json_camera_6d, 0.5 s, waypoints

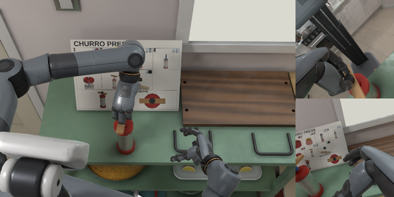R 105 151 1124, -70 11 70, 39 -76 51, 88, tips 17 -5 123, 28 99 125, 6 99 125, -13 40 66. L -85 52 1141, -1 55 83, 20 -82 54, 15, tips 17 -30 124, 25 -61 125, 6 -62 124, -13 -41 65. Base. Camera 1223, 0 -55 -84
{"right": {"position": [0.105, 0.151, 1.124], "rotation": [-0.593, -0.638, -0.491, 0.392, -0.762, 0.515], "gripper": 0.088, "thumb": [0.017, -0.005, 0.123], "index": [0.028, 0.099, 0.125], "middle": [0.006, 0.099, 0.125], "ring": [-0.013, 0.040, 0.066]}, "left": {"position": [-0.085, 0.052, 1.141], "rotation": [-0.980, -0.169, 0.106, 0.200, -0.816, 0.542], "gripper": 0.015, "thumb": [0.017, -0.030, 0.124], "index": [0.025, -0.061, 0.125], "middle": [0.006, -0.062, 0.124], "ring": [-0.013, -0.041, 0.065]}, "base": [0.000, 0.000, 0.000]}

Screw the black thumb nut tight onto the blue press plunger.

{"right": {"position": [0.106, 0.151, 1.124], "rotation": [-0.593, -0.638, -0.491, 0.392, -0.762, 0.515], "gripper": 0.088, "thumb": [0.016, -0.006, 0.123], "index": [0.028, 0.099, 0.125], "middle": [0.006, 0.099, 0.125], "ring": [-0.013, 0.041, 0.065]}, "left": {"position": [-0.086, 0.044, 1.134], "rotation": [-0.995, -0.083, 0.049, 0.096, -0.829, 0.551], "gripper": 0.015, "thumb": [0.017, -0.029, 0.124], "index": [0.025, -0.061, 0.125], "middle": [0.006, -0.061, 0.124], "ring": [-0.013, -0.041, 0.065]}, "base": [0.000, 0.000, 0.000]}
